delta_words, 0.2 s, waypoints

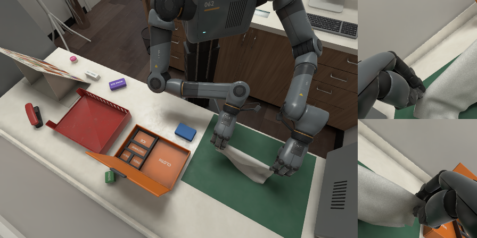R 139 682 226, -13 95 -29, -44 -32 -84, 0, tips 16 50 119, 25 62 126, 6 53 122, -13 52 121. L 328 680 125, -16 94 -29, 45 33 83, 0, tips 16 -47 121, 24 -52 125, 6 -51 123, -13 -47 121. Base. Camera 800, -5 89 45, 100 5 0

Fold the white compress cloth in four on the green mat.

R right 15 down 17 away 29 tipnear 1 tipleft 1t505523487i498474489m500495498r500500500 L right 15 down 18 away 27 tipnear 1 tipleft 1 open 1t506471483i498521490m500508496r500500500 B500500500
